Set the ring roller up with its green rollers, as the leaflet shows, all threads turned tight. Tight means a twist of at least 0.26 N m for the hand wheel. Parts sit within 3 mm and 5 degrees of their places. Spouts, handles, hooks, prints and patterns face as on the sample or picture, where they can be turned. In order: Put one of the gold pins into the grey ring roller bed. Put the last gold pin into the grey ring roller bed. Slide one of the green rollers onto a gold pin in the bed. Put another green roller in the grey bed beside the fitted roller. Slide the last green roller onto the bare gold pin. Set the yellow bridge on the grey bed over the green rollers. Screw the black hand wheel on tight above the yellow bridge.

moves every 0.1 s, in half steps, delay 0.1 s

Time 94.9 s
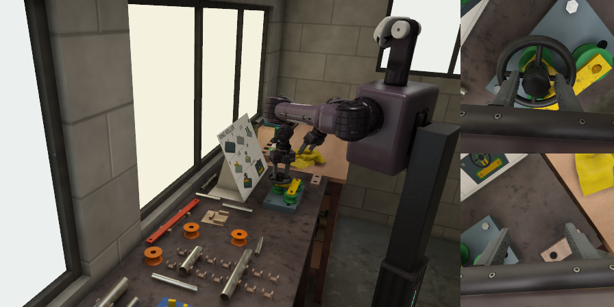C522 R603664671469588536577501564076e699600649 L567680627500600500588500547048e547584561

L499502496498392501500e508506504
L499502496498392501500e508506504
L498504494501392502500e505504507
L498504494501392502500e504502502
L498504494498392501500e510502508
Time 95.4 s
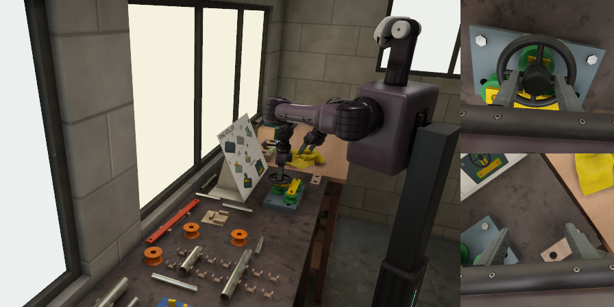C522 R603664671470588536577501564076e699600649 L567680627499600500508500600047e547584561

L500504493498392501500e509502506
L500504493500394500500e504508502
L501504494500394500500e506506501
L503504493500392500500e507502507
L503504493500392500500e506504505
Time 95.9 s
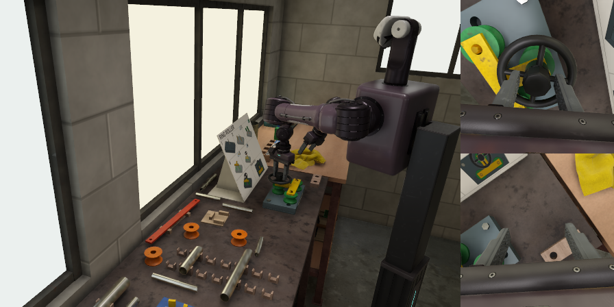C522 R603664671470588536577501564076e699600649 L566680627499600500420500560047e547584562

L503504493500394500500e505504504
L503504493500400500500
L504504495500438500500
L502504496500476500500
hold
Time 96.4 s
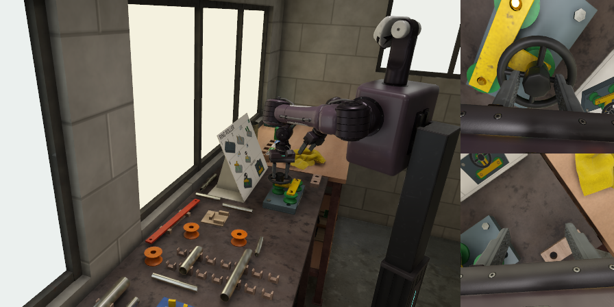C522 R603664671470588536577501564076e699600649 L566680627500600499401500488047e547585561

hold
L502504496500500500483
hold
hold
hold
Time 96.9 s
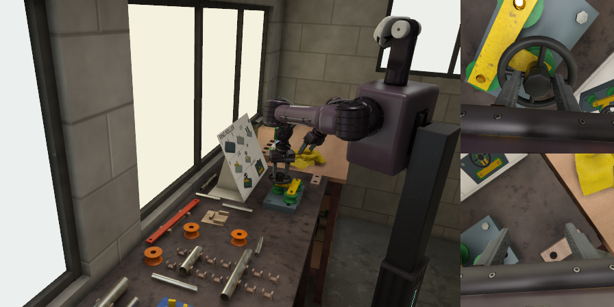C522 R603664671470588536577501564076e699600649 L566680627500600499401500487036e547585561

hold
hold
L502504496500508500500
L502504496500546500500e507484507
L502504496500586500500
L502504496500604500500
